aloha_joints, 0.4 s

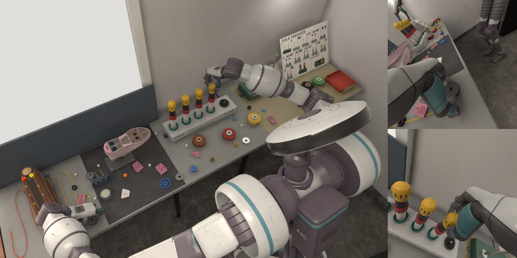R joints 71 41 -50 104 37 -81 47, 786 -183 260, 3 0 -100, 100 0 3, 39, tips 19 28 153, 35 87 154, 9 88 154. L joints 33 63 -21 63 105 -83 -108, 524 666 8, 1 1 -100, -9 100 0, 26, tips 24 -27 133, 25 -89 135, 9 -56 79. Torso joints 511. Base. Camera -110 476 1403, 50 -30 -81, -51 -86 1
[0.583, 1.107, -0.374, 1.095, 1.835, -1.457, -1.881, 0.22, 0.024, -0.027, 0.133, 0.025, -0.089, 0.135, 0.009, -0.056, 0.079, 1.240, 0.715, -0.875, 1.812, 0.644, -1.420, 0.812, 0.33, 0.019, 0.028, 0.153, 0.035, 0.087, 0.154, 0.009, 0.088, 0.154, 0.511, 0.000, 0.000, 0.000]

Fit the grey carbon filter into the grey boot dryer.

[0.544, 1.190, -0.352, 1.206, 1.901, -1.438, -1.792, 0.09, 0.024, -0.036, 0.131, 0.026, -0.081, 0.133, 0.009, -0.056, 0.079, 1.292, 0.722, -0.863, 1.833, 0.690, -1.474, 0.809, 0.51, 0.022, 0.018, 0.153, 0.033, 0.098, 0.155, 0.009, 0.099, 0.154, 0.511, 0.000, 0.000, 0.000]
